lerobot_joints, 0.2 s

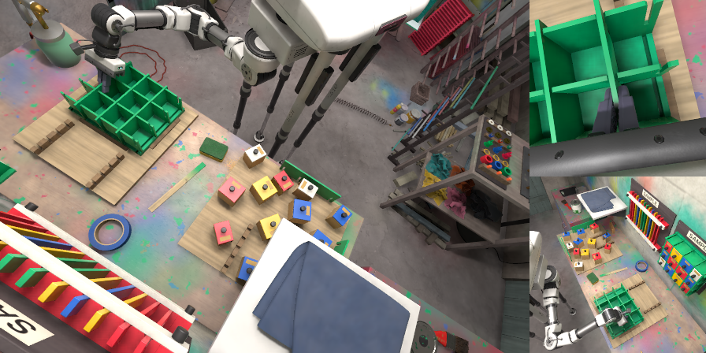R joints 89 77 -70 110 -94 83 -5, 711 -243 974, 47 19 -86, 38 -92 0, 5. Torso joints 617. Base. Camera 748 466 1753, -38 -16 -91, -78 59 22
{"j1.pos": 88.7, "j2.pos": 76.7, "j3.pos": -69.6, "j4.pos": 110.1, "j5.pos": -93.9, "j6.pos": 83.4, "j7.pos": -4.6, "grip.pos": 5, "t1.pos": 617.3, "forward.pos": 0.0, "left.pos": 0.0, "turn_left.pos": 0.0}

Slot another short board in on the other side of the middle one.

{"j1.pos": 88.7, "j2.pos": 75.4, "j3.pos": -69.9, "j4.pos": 110.2, "j5.pos": -94.9, "j6.pos": 83.4, "j7.pos": -4.8, "grip.pos": 0, "t1.pos": 614.2, "forward.pos": 0.1, "left.pos": 0.0, "turn_left.pos": 0.0}
